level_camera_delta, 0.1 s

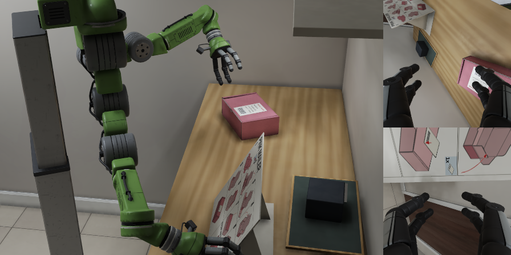R 66 926 970, 85 51 -12, 50 -86 -7, 63, tips 19 -42 146, 18 37 146, -18 38 147, -18 -37 147. L 122 816 1899, 33 70 -63, -26 71 65, 110, tips 18 63 146, 18 -63 147, -18 -62 146, -18 62 146. Base. Camera 1931, -1 48 88, 100 3 0

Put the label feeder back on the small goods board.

R499518502500500499493t500505499i500492498m500491498r500509499 L500500500500500500499t500500500i500500500m500500500r500500500 B500500500
